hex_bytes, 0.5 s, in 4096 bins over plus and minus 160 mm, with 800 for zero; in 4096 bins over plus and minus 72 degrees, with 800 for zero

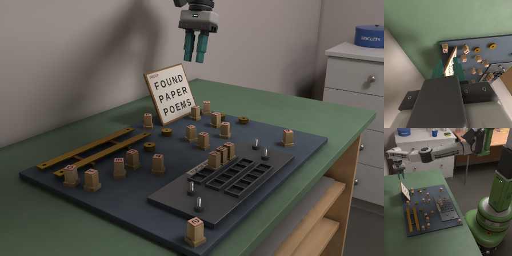R 6 238 1143, -13 96 -25, 87 0 -49, 26. Base. Camera 385, 0 36 93, 100 0 0

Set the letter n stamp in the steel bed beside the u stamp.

9D378FBF28007E77F0B98800800800
